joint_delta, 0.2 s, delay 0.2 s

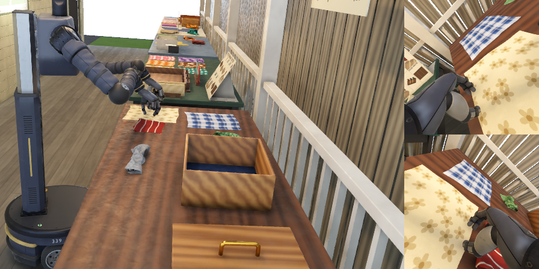R joints 47 30 -75 113 16 -96 89, 484 -92 42, -1 1 -100, 96 -29 -1, 35, tips 15 22 124, 24 72 126, 6 72 126, -10 40 66, -21 40 60. L joints 33 32 -44 103 28 -71 30, 554 136 42, -1 0 -100, -96 29 1, 35, tips 15 -22 124, 23 -72 125, 6 -72 125, -10 -41 66, -21 -40 59. Torso joints 695. Base. Camera 71 -2181 686, 30 89 -33, 95 -30 8

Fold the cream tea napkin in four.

R483498486475478530508501t500500501i500500500m500500500r500500499l500500500 L484495494475486533496499t500500500i500500500m500500500r500500500l500500499 B500500500
